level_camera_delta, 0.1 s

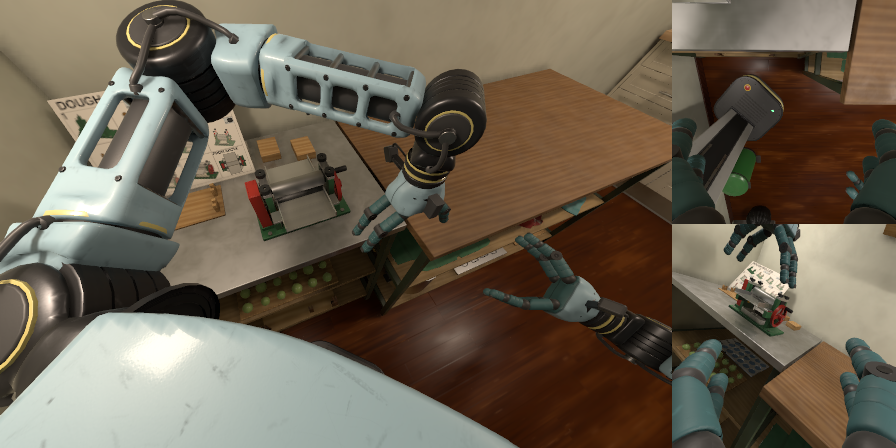R 352 426 179, -79 1 61, 54 -45 71, 112, tips 18 -65 131, 19 65 131, -19 65 131, -19 -65 131. L 121 356 232, 0 100 0, 93 0 38, 112, tips 19 83 121, 19 -82 121, -19 -82 121, -19 83 121. Base. Head 23 56. Camera 560, 0 83 56, 100 0 0

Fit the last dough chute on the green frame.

done
